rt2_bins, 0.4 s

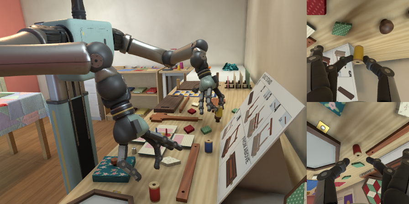R 585 -421 83, 40 -9 -91, 52 84 14, 41, tips 0 -30 144, 23 102 129, 0 29 146, -23 102 129. L 694 80 101, 43 -28 -86, 48 88 -4, 20, tips 0 20 145, 23 -88 140, 0 -17 146, -23 -88 140. Camera 813 -830 397, -41 87 -28, 91 41 -6

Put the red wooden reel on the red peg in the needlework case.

0 128 128 128 128 128 128 172 128 128 128 128 128 128 128 128 128 128 128 128 80 73 141 128 127 116 245 128 128 128 128 133 131 128 128 128 128 132 130
